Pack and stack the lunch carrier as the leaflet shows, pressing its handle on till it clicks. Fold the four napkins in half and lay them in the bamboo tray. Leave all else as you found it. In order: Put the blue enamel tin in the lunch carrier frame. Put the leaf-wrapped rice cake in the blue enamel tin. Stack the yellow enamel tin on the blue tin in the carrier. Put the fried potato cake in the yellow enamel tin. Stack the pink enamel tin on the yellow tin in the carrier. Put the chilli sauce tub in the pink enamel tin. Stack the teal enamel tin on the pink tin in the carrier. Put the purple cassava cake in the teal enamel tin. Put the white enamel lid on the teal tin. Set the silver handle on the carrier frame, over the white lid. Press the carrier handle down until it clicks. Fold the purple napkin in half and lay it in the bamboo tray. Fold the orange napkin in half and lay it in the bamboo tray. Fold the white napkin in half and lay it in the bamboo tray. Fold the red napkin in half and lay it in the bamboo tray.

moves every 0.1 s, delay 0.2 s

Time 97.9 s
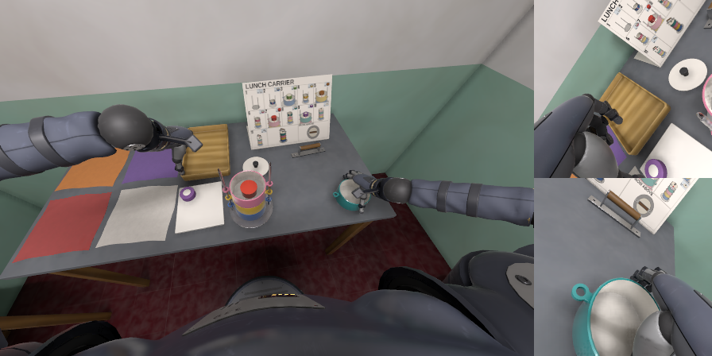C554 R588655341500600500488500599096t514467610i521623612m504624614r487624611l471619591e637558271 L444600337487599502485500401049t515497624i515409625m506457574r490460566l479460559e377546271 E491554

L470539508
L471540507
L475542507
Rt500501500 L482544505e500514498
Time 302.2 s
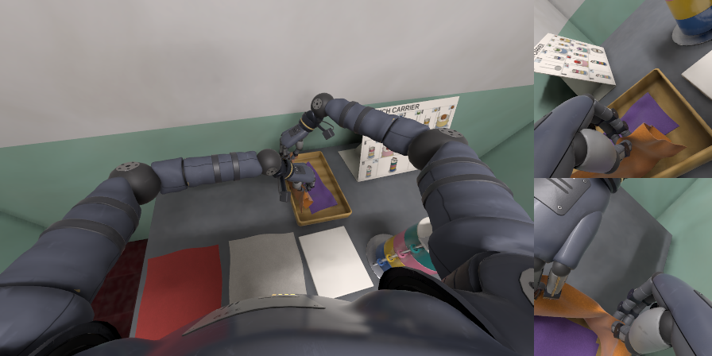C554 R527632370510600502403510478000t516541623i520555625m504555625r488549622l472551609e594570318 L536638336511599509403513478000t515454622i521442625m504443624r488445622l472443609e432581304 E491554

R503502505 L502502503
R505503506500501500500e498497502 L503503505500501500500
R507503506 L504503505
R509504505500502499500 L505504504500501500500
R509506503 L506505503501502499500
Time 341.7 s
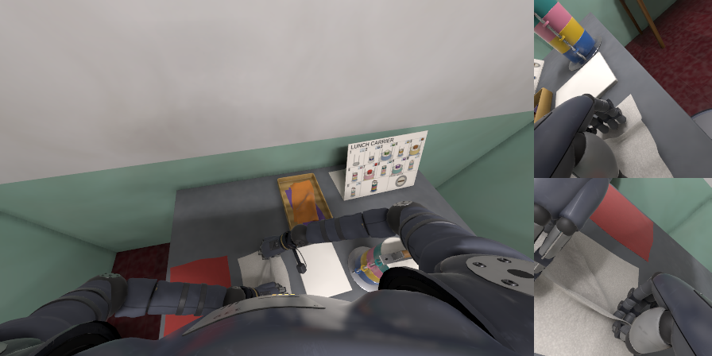C554 R506704293496600500401496487000t515542623i520555624m504557624r488553622l472555609e593607294 L508704253505600500401505486078t515504624i521411626m504411625r487410622l473410609e410620254 E491554

Lt500495500
Rm501497499l500499500 L500501500500500500500t500494500
Rt501512495r500499500 L500499500500499502500t500494500
L501497501500498504500i500501500m500502500r500501500l499498499
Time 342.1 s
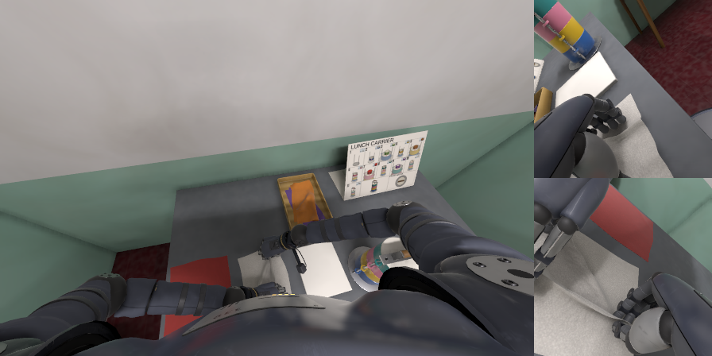C554 R506704293497600500401497486000t516542623i521555625m504557624r488553622l472555609e593607294 L507704253504600500401504486075t515501624i521411626m504411625r487410622l473412610e410620254 E491554

L502496501499498505500t500496501m500501500r500506500l499502500
R500499500 L502497501499500505500t500491501i500505500m500503500r500507500l499503500
R500498500 L503498501499500504500t500495501i500503500m500503500r500502500l500498499
R500498500i499492497 L503499500500500503500t500494500m500502500r500502500l500498498
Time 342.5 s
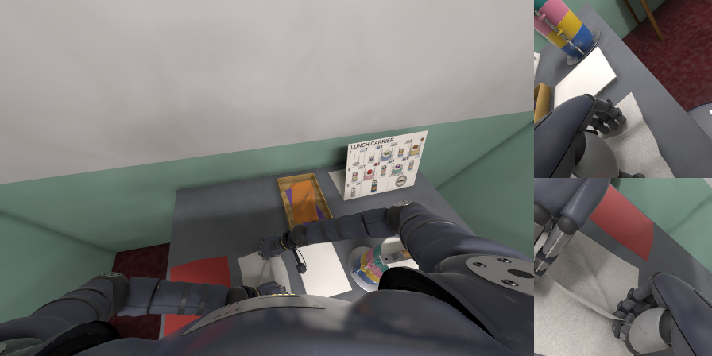C554 R506704293496600500401496486000t516542623i521555625m505556624r488552622l472554609e593607294 L507703253498600499401498484068t515495624i521412625m504412625r487414622l473416611e411620255 E491554

R500497499 L503499500500500502500t500501500r500500499l499496498
R500496499 L503499500t500498500i500502500m500501500r500503500l499499498
R500495500 L503500500500500501500t499500500i500501500r500501500l499498498
R500495500 L502501501t500499500r500503500l499501498
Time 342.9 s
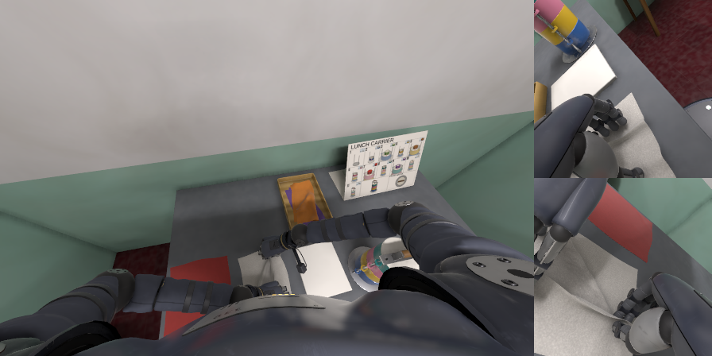C554 R506703293496600500401496487000t515542623i520555625m505556624r488552622l472554609e594607294 L508703253495600499401494484060t515490625i521415625m504414625r487417621l473417611e414621256 E491554

R500495500 L502500501500500501500t500493500i500503500m500502500r500503500l499502499
R500495500 L502500501t500496500i500505500m500505500r500504500l500504500
R500494500 L503500500t500496500m500505500r500503500
R500494500 Lt500496500i500505500m500505500r500504500l500503500
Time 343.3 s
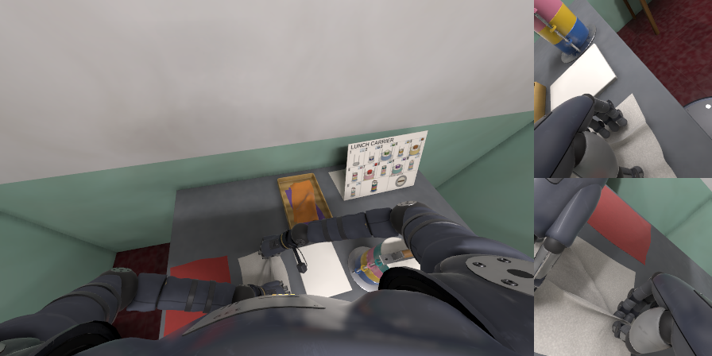C554 R506701293496600500401496486000t515542623i520555625m505556624r488552622l472554609e595607294 L509703254493600499401493484054t515486625i521418625m504416626r487420622l472419609e415621257 E491554

R500494500 L502501500500500499500i500505500m500505500l500503500
R500495500 L502501500500500498500t500499500i500501500m500501500r500504500l500504500
R500496500 L503502500500500497500t500493499i500504500m500503500r500503500
R500496499 L502502500501500496500t500495500i500505500m500505500r500504500l500503500
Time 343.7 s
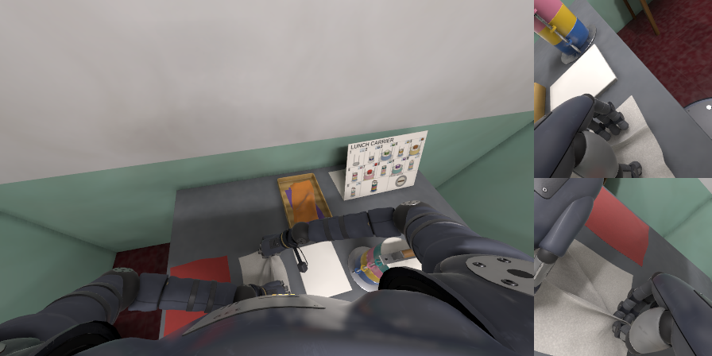C554 R506698293496600500401496486000t515542623i520555625m505556624r488552622l472554609e596606294 L510703254494600499401494484044t515482625i521424626m504423626r487424622l472423609e416622257 E491554

R500497500 L501502500501500496500r500503500l500503500
L501502500501500496500i500501500m500501500
R500499500 L501502501500500497500t500493498i500504499m500502499r500505500l500505500
Lt499499500i500501500m500502500r500501500l501500500
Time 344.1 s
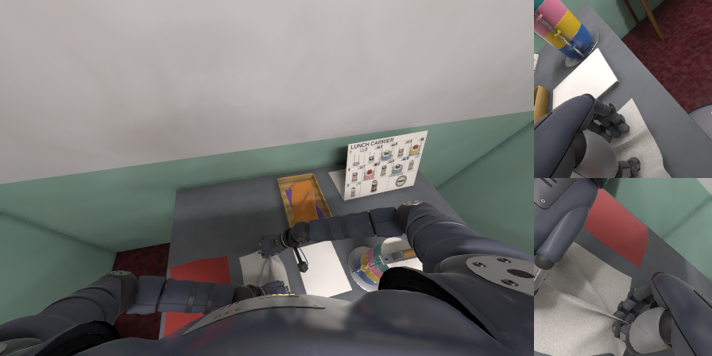C554 R506697293496600500401496487000t515542623i520555625m505556624r488552622l472554609e597605294 L511704254500600500401500484034t516477625i521428626m504427626r487429622l472427609e415622255 E491554

R500500500 Lr500499500l500499500
hold
Lt500502500
Lt500502500
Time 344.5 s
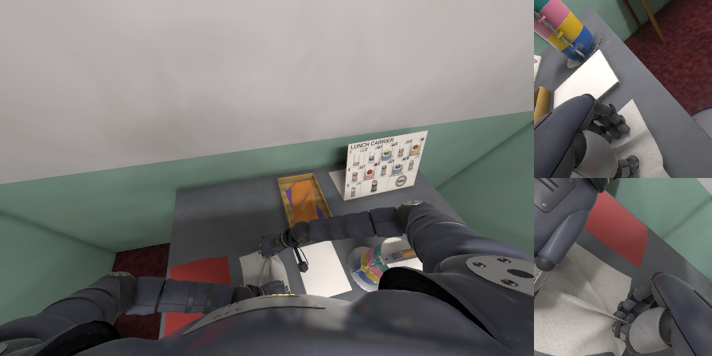C554 R506697293497600500401497487000t515542623i520555625m505556624r488552622l472554609e597605293 L512704254501600500401501484031t515475624i521429625m504429625r487430622l473428609e415622255 E491554

Lt500502500
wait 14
Lt500502500
hold
hold
hold
hold
Lt501500500
Lt500499500
hold
hold
hold
hold
hold
hold
hold
hold
hold
hold
hold
Lt500499500
hold
hold
hold
hold
hold
hold
hold
R500502500 L499500500501500498500
R500505500 L499501500501500496500t500499500i500501500m500501500r500504500l500503500
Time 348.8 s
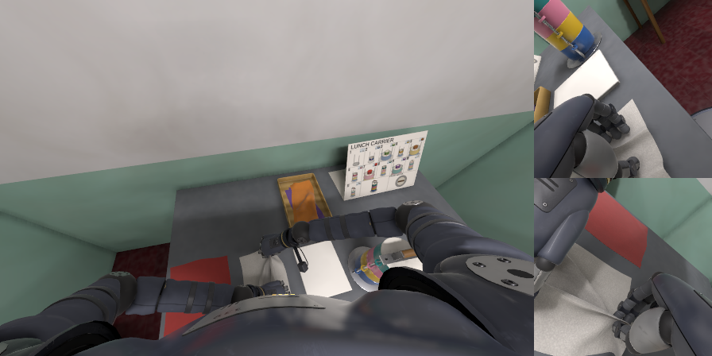C554 R506697293496600500401496487000t515542623i520555625m505556624r488552622l472554609e597605294 L512704254501600500401501484032t515477624i521429626m504429625r487429622l472427609e415622255 E491554

R500506500 Lt500493499i500504499m500502499r500506500l500506500
R500506500 L500502499500500498500t501489498i500506499m500503499
R500505500 L501502500500500498500t501484496i500508498m500504499r500503500
R500505500 Lt501489497i500505499r500502500l500502500
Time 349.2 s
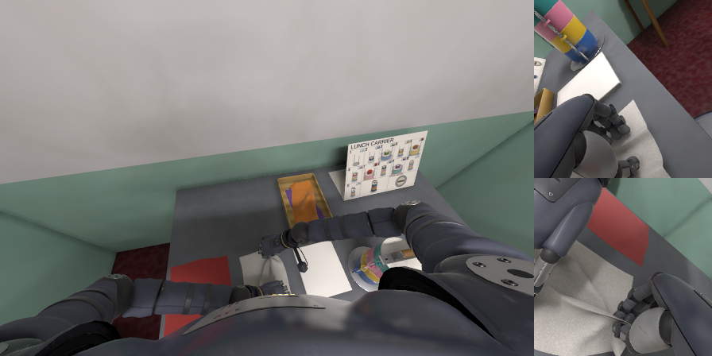C554 R506699293497600500401497487000t515542623i520555625m505556624r488552622l472554609e596606294 L512704254505600501401505484029t515475624i521432625m504431625r487433622l472431609e414622254 E491554

R500505500 L502501500500500498500t501491498i500505499m500504499r500503500l500502500
R500505499 Lt500498500i500502500m500503500r500503500l500503500
R500504500 L500501500t499510503i500495502m500498501
Lt499504502i500498501m500499501r500502500l500502500
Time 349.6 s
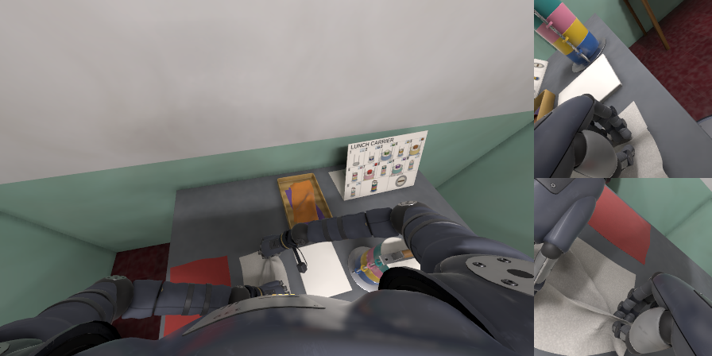C554 R506701293496600500401496486000t515542623i520555625m505556624r488552622l472554609e595607294 L512705254508600501402508485007t517460621i521440624m504436624r487437622l472435609e413622253 E491554

R500501500 L501500500t499508503i500499501m500501501r500498500l500498500
Lt500501501m500501500r500501500l500501500
R500500500 Lt500496499i500504499m500503499r500502500l500502500
R500500500e498497504 Lt501489497i500507498m500504499r500504500l501504500
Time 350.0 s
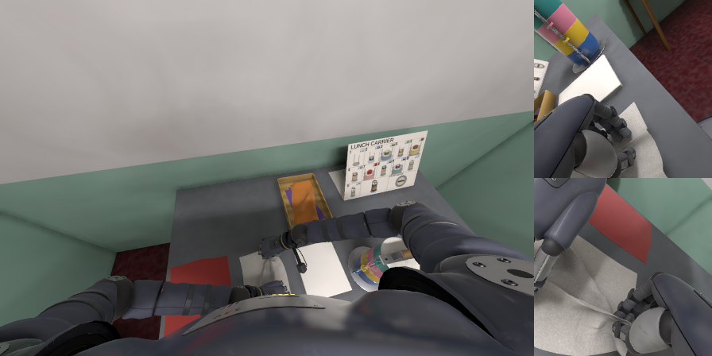C554 R506702293497600500401496487000t515542623i520555625m505556624r488552622l472554609e594607294 L513704254508600501402508484013t516465623i521437625m504435625r487437622l472435609e413622253 E491554

Re498497504 L500501500t501488496i500507498m500504499r500502500
Li500505499m500503499r500501500
Lt498512504i500496502m500500501r500497500l500497500
R500500500 Li500498502m500501502r500499500l500498500
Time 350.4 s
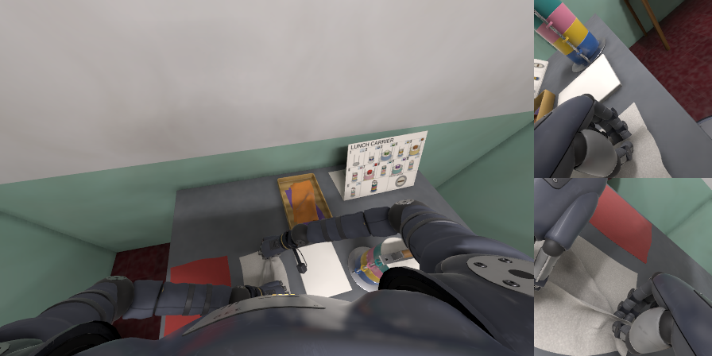C554 R506702293497600500401497487000t515542623i520555625m505556624r488552622l472554609e594606295 L513705254508600501402508484001t516456621i521442624m504439624r487441622l473439609e414622253 E491554

Lt499503502i500499501m500499501r500503500l500503500
Lt500505501i501500500m500501500r500501500l500501500
L499501501t500505502
Lt500503501i500502500m500503500r500500499l499500500
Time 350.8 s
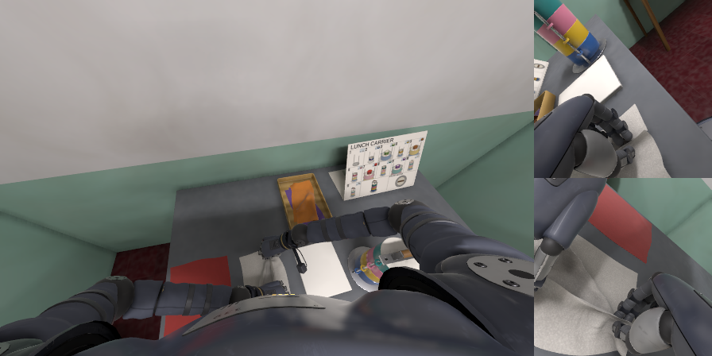C554 R506702293496600500401496487000t515542623i520555625m505556624r488552622l472554609e594606295 L513705254508600501402508484007t515462623i521441625m504439625r487441622l473439609e414622253 E491554

L500501500t500499500m500501500r500504500l500504500
L500502500500500501500t500493498i499505499m500502499r500505500l500505500
L500501500500500502500t501487496i499507498m500503499l501504500
L501501500500500502500t501489497i500505498r500502500l500502500e503500505
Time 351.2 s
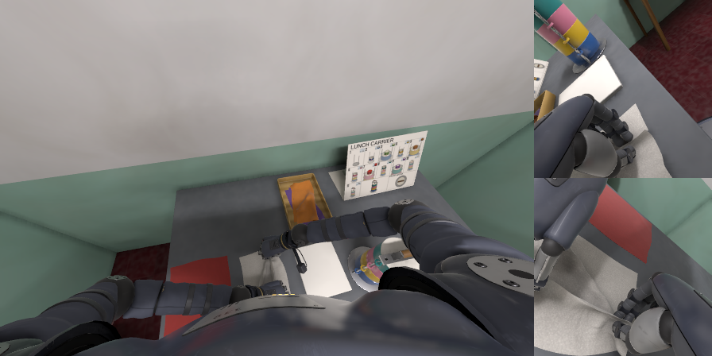C554 R506702293496600500401496487000t515542623i520555625m505556624r488552622l472554609e594606295 L513705254508600501402508484005t516462624i521442625m504441625r487443622l472441609e414622253 E491554

L502500500t501489496i500506498m500503499r500502500l500502500
L501500500500500502500t501488495i500507497
Lm500504498
R500500500 L500500500500500501500
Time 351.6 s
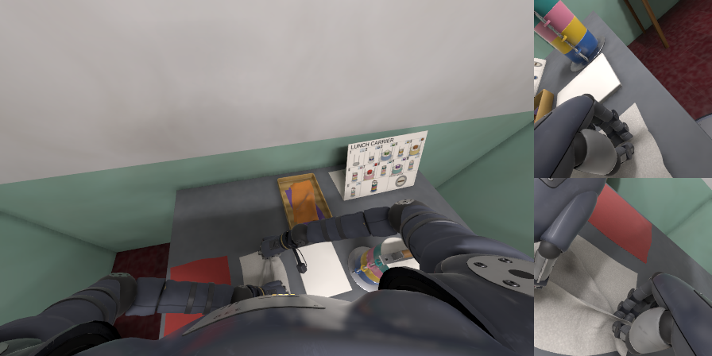C554 R506702293496600500401496487000t515542623i520555625m505556624r488552622l472554609e594606295 L513705254504600501401504484000t516458623i521444625m504443625r487447622l472445609e415622255 E491554

L500500500500500501500
hold
hold
R500499500500499500500 L500498500
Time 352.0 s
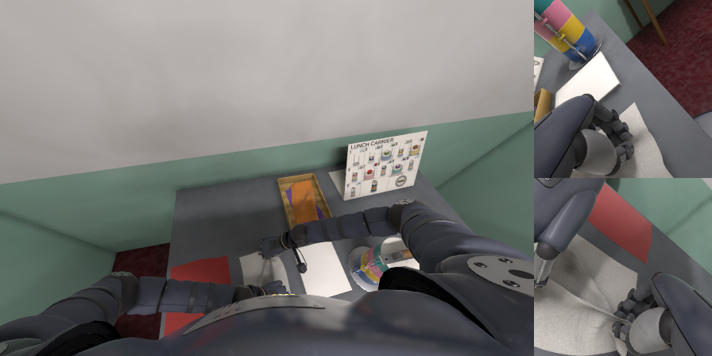C554 R506702293497600500401497487000t515542623i520555625m505556624r488552622l472554609e594606295 L513705254503600501401503484000t516457623i521444625m504443624r487447622l472445609e416622255 E491554

R499498500 L500496500
R499496500500499500500 L499495500
R499494499500499499500 L499495500
R498492499500499499500 L499494500
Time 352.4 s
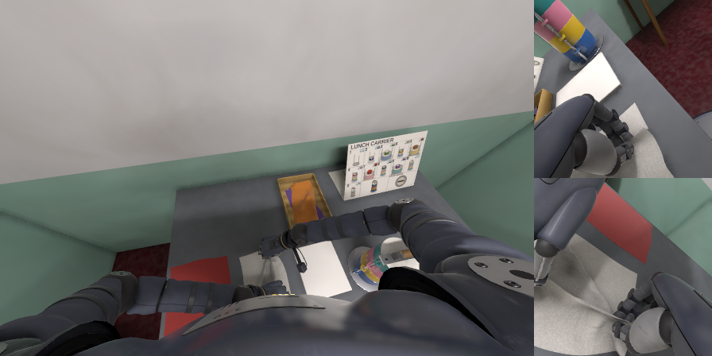C554 R506702293496600500401496486000t515542623i520555625m505556624r488552622l472554609e594606296 L513704254503600501401503484000t516457623i521444625m504443624r487447622l472445609e415622255 E491554

R497489499500499500500 L499492500
R497488500500499500500 L498490499
R496488500 L497488499
R494485500 L497487500500499500500
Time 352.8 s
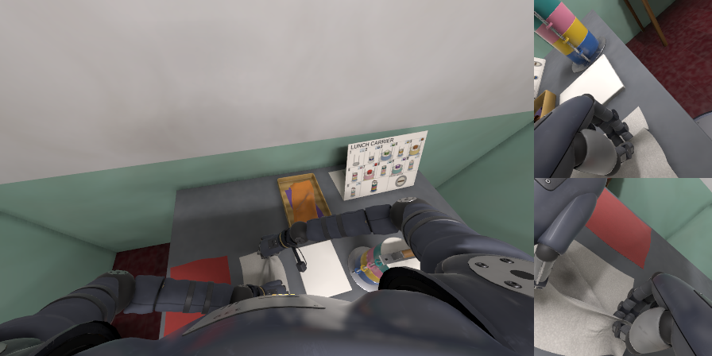C554 R505698293497600500401497484000t515542623i520555625m505556624r488552622l472554609e595605296 L512700254503600501401503484000t516457622i521444625m504443624r487447622l472445609e414621256 E491554

R494483500500499500500 L496487500
R493481501 L496484499
R492480501 L494481500
R492480502 L493480501500499500500
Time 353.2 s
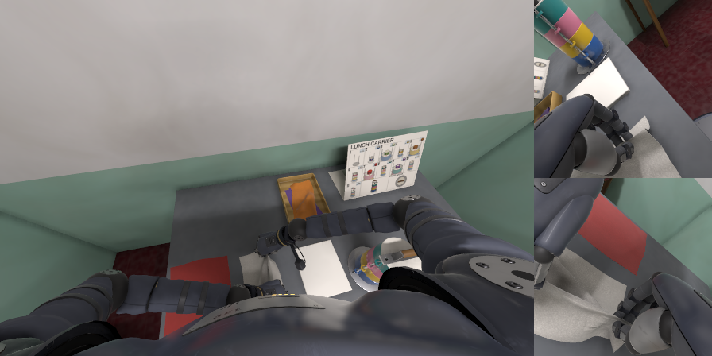C554 R503691293497600500402497483000t515542623i520555625m505556624r488552622l472554609e596604296 L511695254503600501401503483000t516457622i521444625m504443624r487447622l472445609e411620256 E491554

R493481502500499500500 L492480501
R494481503 L492480501e490491507
R493480506 L493479503
R493479509 L493479505499499501500
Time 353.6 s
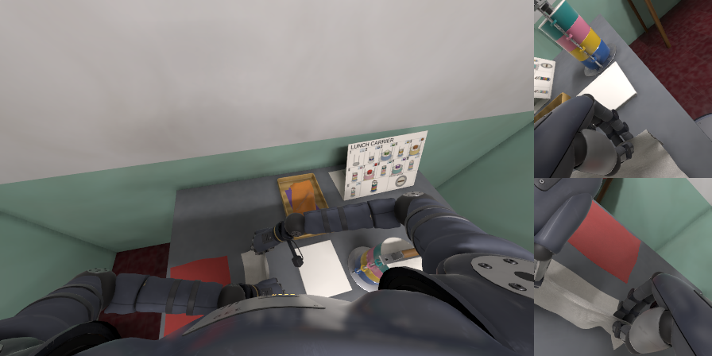C554 R499682294497600500402497482000t515542623i520555625m505556624r488552622l472554609e596602298 L508686254503600501402503483000t516457622i521444625m504443624r487447622l472445609e406617256 E491554

R493478512 L494479507
R494478514 L493478510500500500500
R495479517 L493477513
R495480519 L495477515
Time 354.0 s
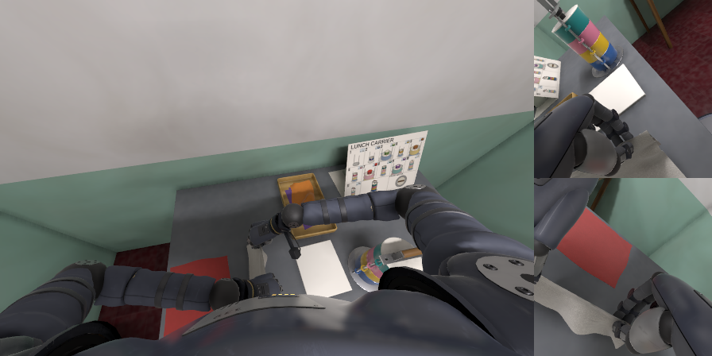C554 R497673298497600500402497482000t515542623i520555625m505556624r488552622l472554609e596599301 L505676257502600500402503482000t516457622i521444625m504443624r487447622l472445609e402613260 E491554

R495480520 L495478517
R495480521 L495479519
R495482522 L496480520
R495484525 L496481521
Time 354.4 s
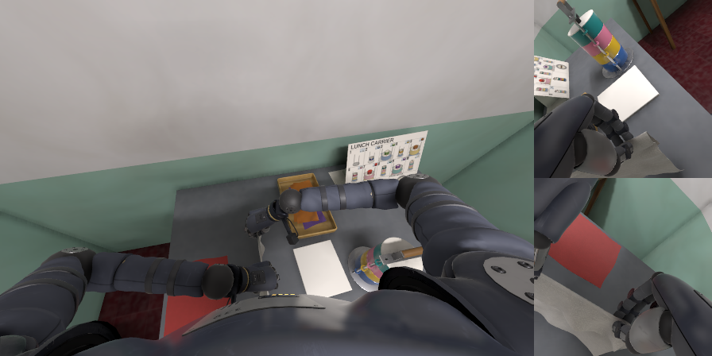C554 R495664305497600500402497482000t515542623i520555625m505556624r488552622l472554609e595594306 L502667264503600501402503482000t515457622i521444625m504443624r487446622l472445609e398606265 E491554

R496487527500500499500 L496483523
R497490530 L497487527
R497494533500500499500 L497490530e498480518
R498497534501500499500 L498494532500499499500e500480518
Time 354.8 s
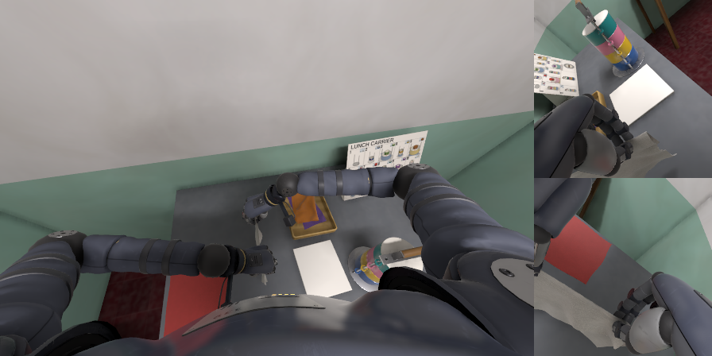C554 R493658317498600499402498482000t515542623i520555625m505556624r488552622l472554609e592588311 L500658276503600501402503482000t515457622i521444625m504443624r487446622l472445609e396597274 E491554

R498498534501500499500 L499497533e501482517
R499498533501500498500 L499498533500500499500
R498498533 L499498533
R498498532500500499500 L499499533
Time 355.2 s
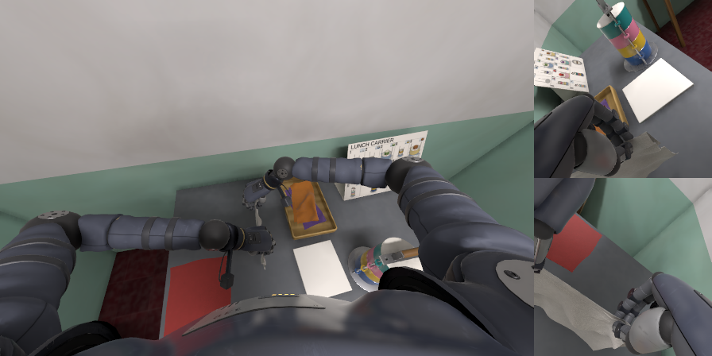C554 R492656331500600500402500481000t515542623i520555625m505556624r488552622l472554609e587586314 L499656290504600501402504481000t515457622i521444625m504443624r487446622l472445609e396589281 E491554

R498498532500500499500e484496508 L499499534
R499499532501500498500 L498499534500500499500
R499499532 L498498534
R498498531501500499500 L498498534
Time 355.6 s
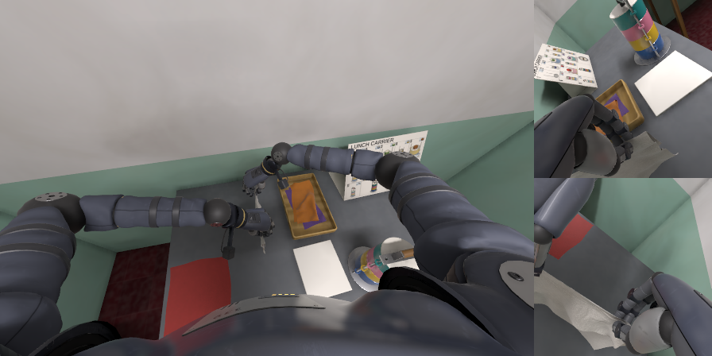C554 R491656345502600500402502481000t515542623i520555625m505556624r488552622l472554609e580585317 L499656305504600500402504482000t515457622i521444625m504443624r487447622l472445609e399582288 E491554

R498498530501500499500 L499498533
R499499527501500498500 L499499530501500499500
R499499524 L499498527
R499499517 L499499519e506494506
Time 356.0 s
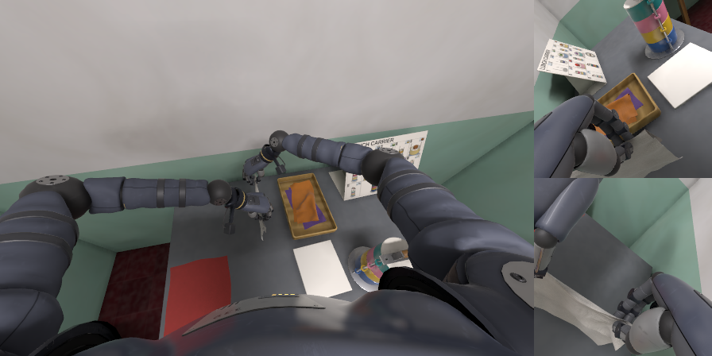C554 R491655359504600501402504481000t515542623i520555625m505556624r488552622l472554609e572585319 L498655319505600501402505482000t515457622i521444625m504443624r487447622l472445609e402577293 E491554

R499499510 L499499511
R500499504 L500499505
hold
hold
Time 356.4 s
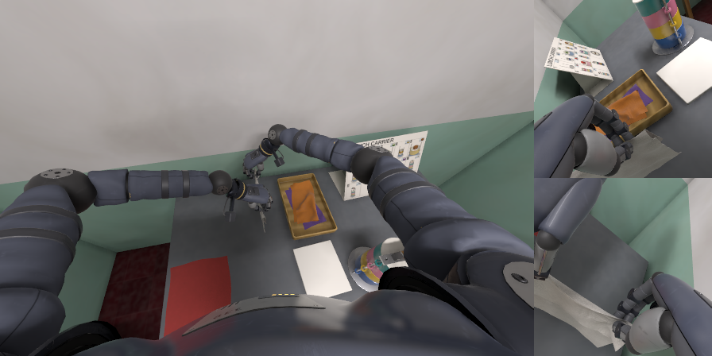C554 R491655364505600501402505481000t515542623i520555625m505556624r488552622l472554609e568585320 L498655325506600501402506482000t515457622i521444625m504443624r487447622l472445609e404575294 E491554

hold
hold
hold
hold
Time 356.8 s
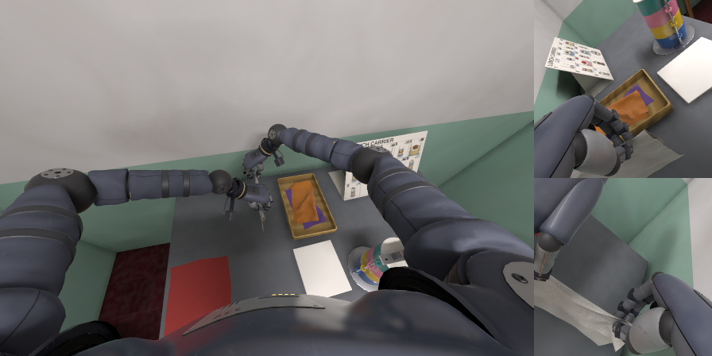C554 R490655364505600501402505481000t515542623i520555625m505556624r488552622l472554609e567585320 L498655325506600501402506482000t515457622i521444625m504443624r487447622l472445609e404575295 E491554

hold
hold
hold
hold
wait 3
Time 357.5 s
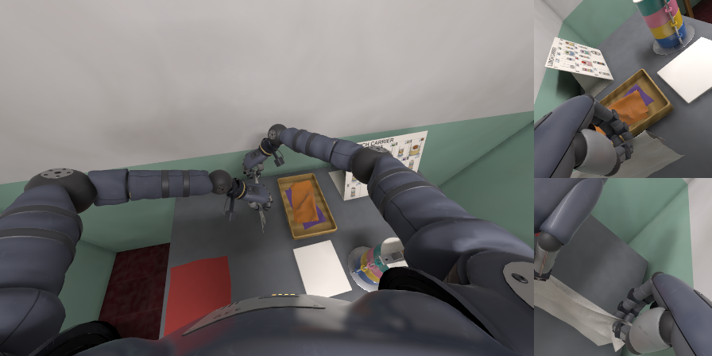C554 R491655364505600501402505481000t515542623i520555625m505556624r488552622l472554609e567585320 L498655325506600501402506482000t515457622i521444625m504443624r487447622l472445609e404575295 E491554

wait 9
Re501499502 Le499501500
R500499500
Re503503502 Le498503500
Re503506502 Le497504501
